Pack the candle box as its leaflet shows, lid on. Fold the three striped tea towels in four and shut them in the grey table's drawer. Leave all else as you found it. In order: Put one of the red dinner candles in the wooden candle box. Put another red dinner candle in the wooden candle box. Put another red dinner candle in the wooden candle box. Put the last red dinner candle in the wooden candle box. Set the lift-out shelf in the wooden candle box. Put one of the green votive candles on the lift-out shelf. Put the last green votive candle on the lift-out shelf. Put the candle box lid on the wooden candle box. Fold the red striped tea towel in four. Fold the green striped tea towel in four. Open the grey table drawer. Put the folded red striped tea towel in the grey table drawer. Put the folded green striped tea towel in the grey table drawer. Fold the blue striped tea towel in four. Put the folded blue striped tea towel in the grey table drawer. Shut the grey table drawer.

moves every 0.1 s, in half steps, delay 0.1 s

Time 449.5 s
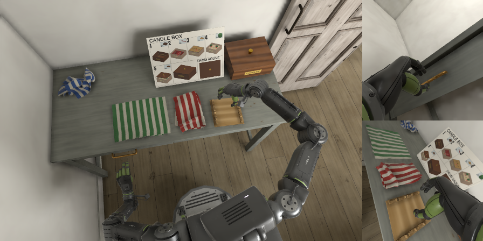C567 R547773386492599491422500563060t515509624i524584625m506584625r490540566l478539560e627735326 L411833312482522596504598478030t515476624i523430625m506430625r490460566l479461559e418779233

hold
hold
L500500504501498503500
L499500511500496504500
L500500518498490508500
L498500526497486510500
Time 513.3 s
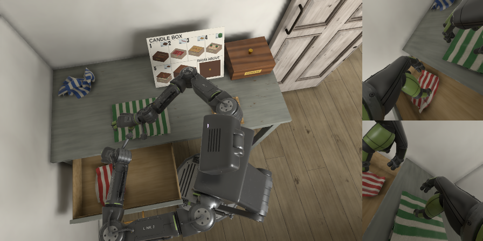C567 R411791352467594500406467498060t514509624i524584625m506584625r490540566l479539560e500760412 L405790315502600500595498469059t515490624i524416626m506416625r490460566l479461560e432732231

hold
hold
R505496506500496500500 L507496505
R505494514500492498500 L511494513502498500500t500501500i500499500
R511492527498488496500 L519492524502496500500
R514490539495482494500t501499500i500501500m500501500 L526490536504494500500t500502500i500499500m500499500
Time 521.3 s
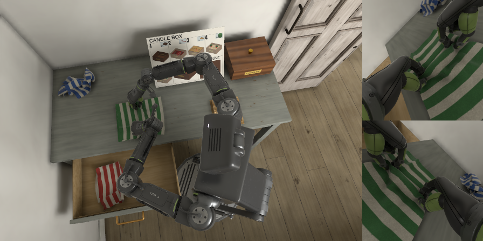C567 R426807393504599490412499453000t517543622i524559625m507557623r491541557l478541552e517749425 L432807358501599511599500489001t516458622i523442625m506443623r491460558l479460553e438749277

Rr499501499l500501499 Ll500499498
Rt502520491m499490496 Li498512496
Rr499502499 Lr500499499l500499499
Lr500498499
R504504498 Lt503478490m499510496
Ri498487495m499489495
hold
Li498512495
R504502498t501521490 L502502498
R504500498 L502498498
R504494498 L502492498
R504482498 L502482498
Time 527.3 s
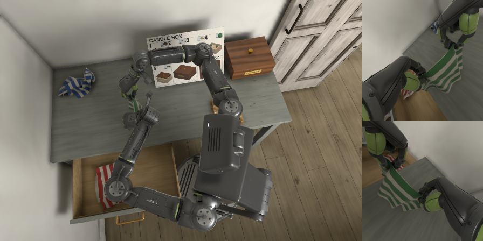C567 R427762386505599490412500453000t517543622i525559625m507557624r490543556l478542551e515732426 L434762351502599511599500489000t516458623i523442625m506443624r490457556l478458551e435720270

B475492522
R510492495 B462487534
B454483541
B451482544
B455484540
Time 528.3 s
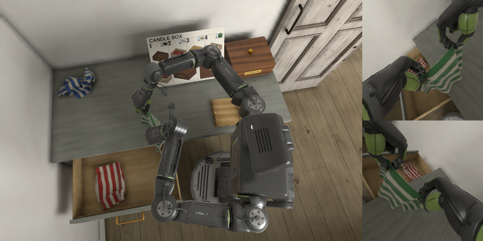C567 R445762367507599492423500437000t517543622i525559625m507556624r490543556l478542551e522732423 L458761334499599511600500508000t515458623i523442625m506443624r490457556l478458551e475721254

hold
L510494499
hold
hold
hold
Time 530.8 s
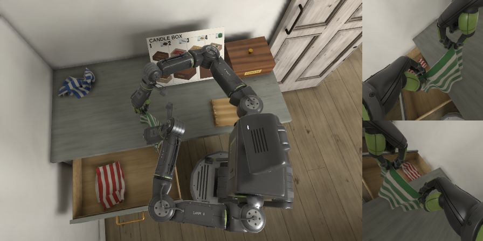C567 R444762367507599492423500437000t517543622i525559625m507556624r490543556l478542551e522732423 L458762334499599511600500508000t515458623i523442625m506443624r490457556l478458551e474720254

R511498471500504500500 L505500470501504494500
R512500459500504502500 L506500458501504492500
R515502449500506502500 L507500448501504490500
R517502445500506500500 L507502442501506490500
R517500445498506500500 L507502442501506490500
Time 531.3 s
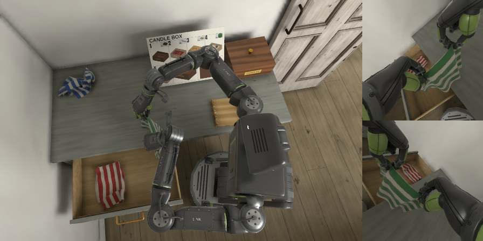C567 R447763357506599491420499440000t517543622i525559625m507556624r490543556l478542551e520732422 L459762324506599511600494505000t515458623i523442625m506443624r490457556l478458551e474723242

R517502443498506502500 L507502442501506488500
R517504445500506502500 L507504442499506488500
R517504445500506500500 L507506442499506488500t503477489e511504443
R517506443500506502500 L505508442499508488500
R515510443500506502500e478496482 L505508442499508490500
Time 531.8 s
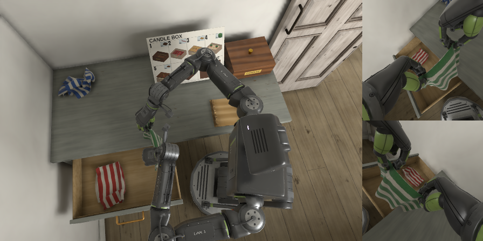C567 R451764342505599490417498445000t517543622i525559625m507556624r490543556l478542551e515732418 L461764308517598511598483498000t515458623i523442624m506443624r490457556l478458551e476726225

R515512445500506502500e476492480 L507512444499506490500
R515512445500506502500e472496475 L507514444499506490500
R517512447500506502500e470504473 L507514444497506490500
R517514447502508502500 L505514446497506490500
R514518453502508502500 L504518452499506490500
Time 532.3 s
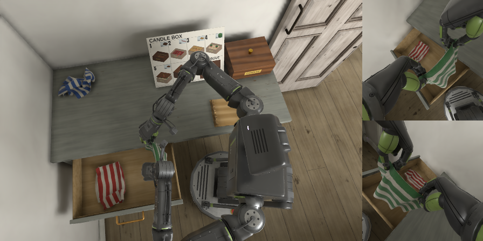C567 R455768327502599490413497450000t517543622i525559625m507557624r490543556l478542551e508732412 L463768293527596507596473493000t515458623i523442624m506443624r490457556l478458551e482729211

R514524461500506502500 L506524458499506490500
R511532473502506502500 L507532470497502494500
R510540481504508502500 L506540482494496499500
R509546491506508503500 L507546493494494501500
R508554499506508503500 L506552499494494499500
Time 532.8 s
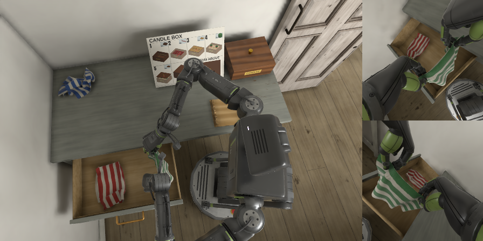C567 R457777318500600492410496456000t517543622i525559625m507557624r490543556l478542551e503737406 L464777284533594504594468493000t515458623i523442624m506443624r490457556l478458551e485735205

R506554501506510505500 L506554503494494499500
R508554501506510503500e495526489 L508554503494492501500
R512552501506508503500e497520494 L512552503494492501500
R518548502506508503500 L518550504494494501500
R526544504 L524546504
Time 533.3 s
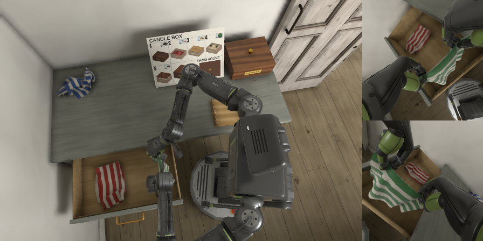C567 R459793319497600498407496464000t517544622i525559625m507557624r490543556l478542551e502744404 L466793284533595501595467501000t515458623i523442624m506443624r490457556l478458551e484742208

R530542507 L530540505
R532536507 L534534505e502518502
R532528505 L532528507e500512504
R524518504 L524520504
R516512503 L516510503
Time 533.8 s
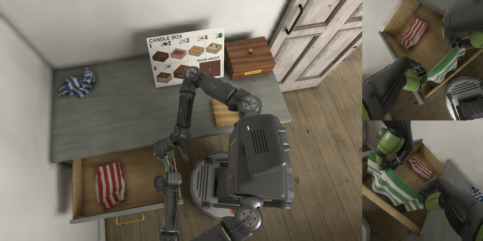C567 R467803320497600499406496465000t517544622i525559625m507557624r490543556l478542551e505750406 L473803286532595501595468501000t515458623i523442624m506443624r490457556l478458551e484747209

L508504501
hold
hold
hold
hold
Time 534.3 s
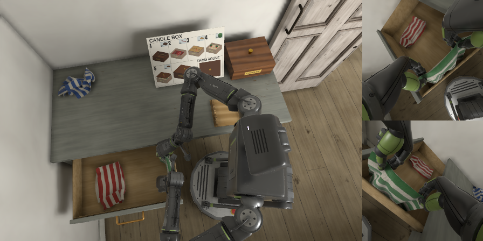C567 R468804320497600499406496465000t517544622i525559625m507557624r490543556l478542551e506750406 L474804286532595501595468501000t515458623i523442624m506443624r490457556l478458551e484747209

hold
L502496502
hold
L502498502
hold
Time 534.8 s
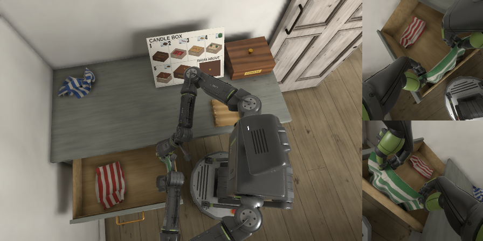C567 R468804320497600499406496465000t517544622i525559625m507557624r490543556l478542551e506750406 L474804286532595501595468501000t515458623i523442624m506443624r490457556l478458551e484747209

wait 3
R500504500 L500502500
R498510500 L498508500
R494518497 L494518497
R490526497 L490528497
R484532497 L482534496
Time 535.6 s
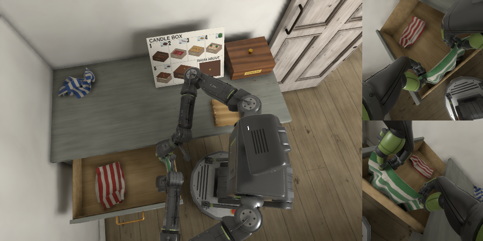C567 R467808320497600499406497465000t517544622i525559625m507557624r490543556l478542551e506753405 L473807286532595501595468501000t515458623i523442624m506443624r490457556l478458551e485749209

R478534496 L476534496
R472534493 L474534494
R468532493 L470532493
R468530493e490508483 L467530493
R466530495e490506483 L467530493
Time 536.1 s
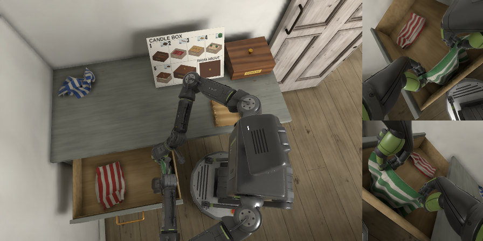C567 R459817319497600499406497465000t517544622i525559625m507557624r490543556l478542551e504757401 L465817284533595500595467501000t515458623i523442624m506443624r490457556l478458551e486753209

R466528495 L467528493
R467528493 L466528495
R467528493 L466528495e497506508
R467528493 L467528493e497504508
R464528495 L465526493
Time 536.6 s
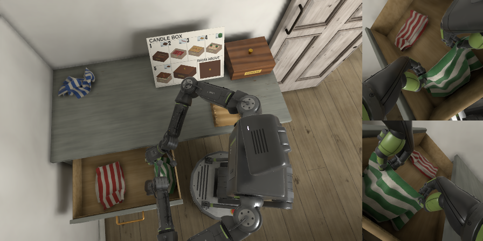C567 R449826317497600499406497465000t517544622i525559625m507557624r490543556l478542551e502760395 L455826283533595500595467501000t515458623i523442624m506443624r490457556l478458551e485755211

R464526495 L465526493
R465524493 L462526495
R463524493 L462524495
R463524493 L463524493
R463522493 L463522493
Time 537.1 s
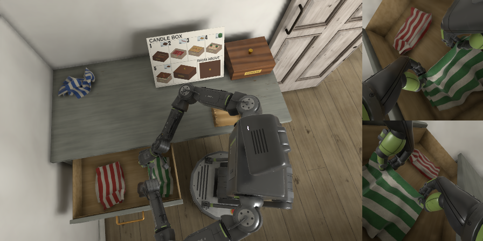C567 R439834315497600499406497465000t517544622i525559625m507557624r490543556l478542551e499763388 L445834281533594500594467501000t515458623i523442624m506443624r490457556l478458551e485758215

R466518495e487502471 L466518495502498502500
R472514495 L472516495
R480508496 L480510496
R490506497 L488504499
R496502500 L496502500
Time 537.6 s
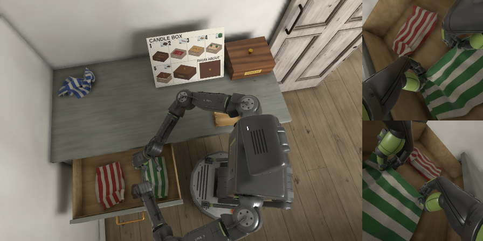C567 R431839313497600499406497465000t517544622i525559625m507557624r490543556l478542551e496764382 L437839279532595501595468502000t515458623i523442624m506443624r490457556l478458551e484760217

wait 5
R502498502
hold
R502496502
hold
hold
hold
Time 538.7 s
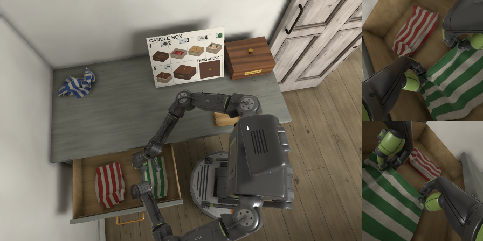C567 R430839313497600499406496465000t517544622i525559625m507557624r490543556l478542551e497764382 L436839279532595501595468502000t515458623i523442624m506443624r490457556l478458551e484760217

R500502500 L500502500
R498504500 L498504500t503478490
R496502500t501513494i497491497m499493497r500499502l501499501 L496502500t502485493i499508497m500507497r500500502l500501501
R492498499t499498500i498499499m499501500r500499504l500499503 L494498499t500500499i500499500m500499500r500501503l501501503
R490496497t499485502i499507500m500509501r500498508l501498504 L490498499t500514502i500492501m500491502r500502508l501502507
R490496497t499486502i500506500m500508501l500499503 L488496499t500512502i500493501m500493501r500501505l501502506e493492509
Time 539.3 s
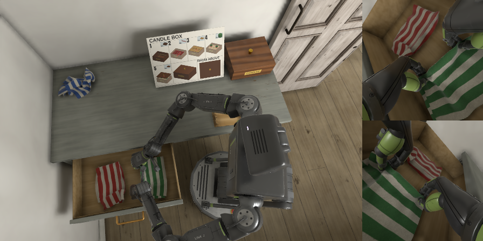C567 R428840313497600499406497465001t516542622i523559624m506557624r490542559l478541553e496764380 L435840279532595501595468502002t515459623i524442624m506442624r490458559l479459553e484761219

R490494497t499482502i501510501m500512501l501499505 L488494499t500517502i500489501m500489501
R488490499t499492501i500505501m500506501r500500502 L490490497t500507500i500496500m500495500r500500502l500500502
R492482499t500494500i500505500m500505500r500500502l501499503 L492482499t500506500i500495500m500494500r500501503l500500502
R498472500t500496500i500504500m500503500 L496472498t500503500i500497500r500500502
R500454500t500497500m500503500 L500456500t500503500i500496500m500497500r500500501
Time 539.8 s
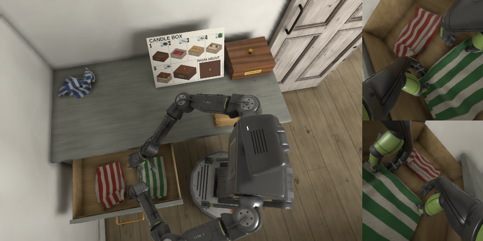C567 R425837312497600499406497465031t515524624i524569625m506570625r490540566l479539559e495762379 L431837278532595501595468502030t515476624i524431625m506430625r490460565l479461559e483758219

R500438500t500497500i500503500m500503500 L502442500t500503500i500497500m500497500
R502434502e491460515 L502434500
R502434502t500497500i500503500m500502500 L502434500t500503500i500498500m500497500
R502432504i500502500m500502500 L502434498500502502500i500498500
R501432506498500500500t500498500i500502500m500502500 L502436498502502504500t500503500i500498500m500498500
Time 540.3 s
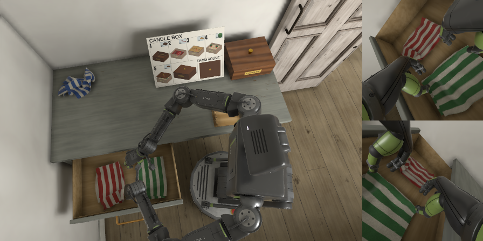C567 R425821313496600499406496465039t515520624i524574625m506574625r490540566l479539559e493753384 L431821278532595501595468502039t515480624i524427625m506426625r490459566l479461560e482751215

R501432508498502502500 L502436496503504508500e504468476
R501434512498502502500t500498500i500502500m500502500 L505436494505506512500t500502500i500498500m500498500
R499434512496502502500 L507436491505506514500m500499500
R499434514496502502500t500498500i500502500m500502500e501464516 L507434491505504514500t500502500i500498500m500498500
R501434512 L505434492505504514500m500499500
